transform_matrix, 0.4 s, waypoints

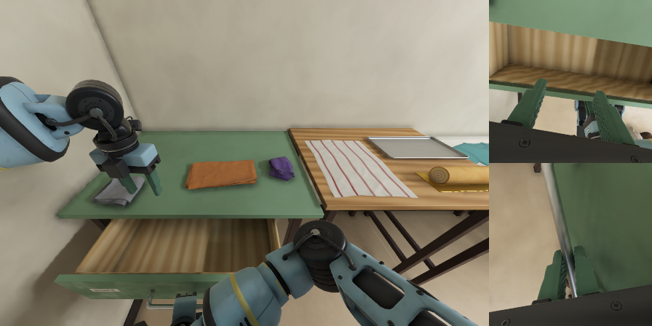R 310 159 738, 53 25 -81, 84 0 54, 12. L 480 249 1021, 0 0 -100, -8 -100 0, 56. Base. Head 0 38. Camera 201 1 1323, 79 0 -62, 0 -100 0
right matrix: -0.142 0.839 0.526 0.310 0.967 0.005 0.254 0.159 0.210 0.544 -0.812 0.738; gripper: 0.012
left matrix: 0.997 -0.077 -0.003 0.480 -0.077 -0.997 -0.004 0.249 -0.002 0.004 -1.000 1.021; gripper: 0.056
base: 0.000 0.000 0.000
head: 0.002 0.665

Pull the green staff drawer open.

right matrix: -0.138 0.843 0.521 0.260 0.967 0.002 0.253 0.157 0.212 0.539 -0.815 0.738; gripper: 0.001
left matrix: 0.997 -0.081 -0.004 0.479 -0.081 -0.997 0.000 0.249 -0.004 0.001 -1.000 1.022
base: 0.001 0.000 0.000
